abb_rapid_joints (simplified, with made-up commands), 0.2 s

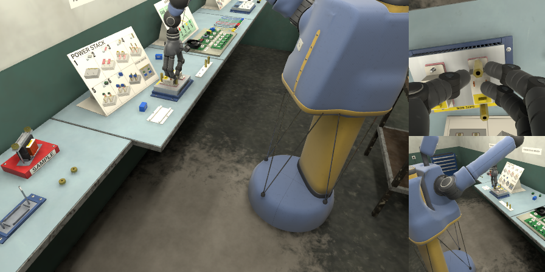R joints 121 26 -120 107 -68 22 114, 742 -103 929, 0 0 -100, 60 80 0, 15, tips 0 -20 176, 15 19 178, -15 16 177. Torso joints 561. Base. Camera 751 1184 1579, -10 -77 -63, -99 11 3
MoveAbsJ [121.2,26.4,-120.0,106.6,-67.8,22.4,114.4], v10, fine, tool0;
g_MoveTo 15.4;
Set_thumb [0.0,-20.2,176.3];
Set_index [15.2,19.2,177.8];
Set_middle [-15.2,16.2,177.4];
Set_torso [560.9];
Set_base [0.0,0.0,0.0];

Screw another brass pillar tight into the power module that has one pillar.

MoveAbsJ [122.2,25.6,-121.5,106.3,-66.4,23.1,91.2], v30, fine, tool0;
g_MoveTo 16.7;
Set_thumb [0.0,-19.8,175.6];
Set_index [15.2,19.3,177.8];
Set_middle [-15.2,18.3,178.1];
Set_base [0.1,-0.2,0.0];
